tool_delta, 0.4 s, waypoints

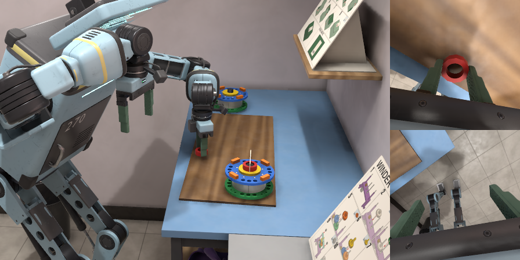R -147 528 1210, 0 100 0, -42 0 -91, 110. L 26 806 1585, 0 100 1, 27 1 -96, 40. Base. Camera 841, 0 42 91, 100 0 0

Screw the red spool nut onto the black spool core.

R500500500 L541432435500500454488 B500500500
